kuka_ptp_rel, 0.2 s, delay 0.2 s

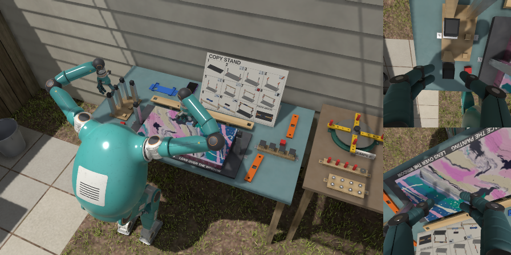R joints 123 108 -51 131 121 -104 -11, 358 -308 957, 9 -3 -100, 35 94 1, 48, tips 0 -33 145, 12 32 147, -12 32 147. L joints 116 98 -60 116 -70 101 -41, 443 318 908, 0 0 -100, 0 -100 0, 47, tips 0 33 145, 12 -32 147, -12 -32 146. Torso joints 293. Base. Camera -768 -876 2346, 59 29 -75, 40 -92 -4

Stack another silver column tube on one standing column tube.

R: GRIP(47.7)
L: PTP_REL {A1 -1.72, A2 0.08, A3 -0.63, A4 0.87, A5 -1.29, A6 -2.06, A7 0.07}
